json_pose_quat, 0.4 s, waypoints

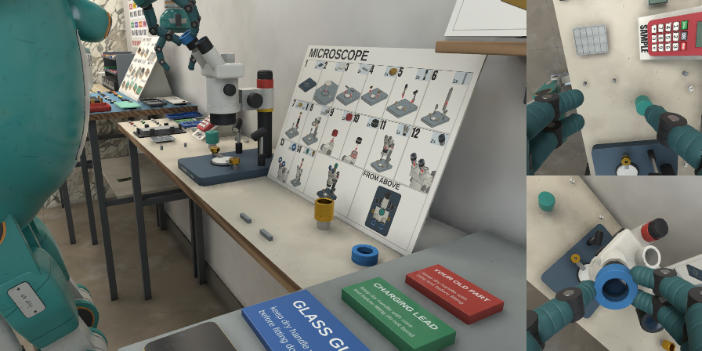R 357 24 312, 61 -1 -79, 62 -62 48, 26, tips 0 -23 145, 12 21 146, -12 21 146. L 428 294 230, -1 0 -100, 98 -17 -1, 51, tips 0 35 146, 12 -34 146, -12 -33 146. Base. Camera 34 -898 305, 46 83 -31, 87 -49 0
{"right": {"position": [0.357, 0.024, 0.312], "rotation": [0.143, 0.852, 0.411, 0.290], "gripper": 0.026, "thumb": [0.000, -0.023, 0.145], "index": [0.012, 0.021, 0.146], "middle": [-0.012, 0.021, 0.146]}, "left": {"position": [0.428, 0.294, 0.230], "rotation": [0.004, -0.766, -0.643, 0.002], "gripper": 0.051, "thumb": [0.000, 0.035, 0.146], "index": [0.012, -0.034, 0.146], "middle": [-0.012, -0.033, 0.146]}, "base": [0.000, 0.000, 0.000]}

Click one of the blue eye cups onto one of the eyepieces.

{"right": {"position": [0.363, 0.024, 0.304], "rotation": [0.143, 0.853, 0.411, 0.290], "gripper": 0.012, "thumb": [0.000, 0.006, 0.132], "index": [0.012, -0.004, 0.136], "middle": [-0.012, -0.003, 0.137]}, "left": {"position": [0.428, 0.293, 0.229], "rotation": [0.002, -0.766, -0.643, -0.001], "gripper": 0.052, "middle": [-0.012, -0.034, 0.146]}}
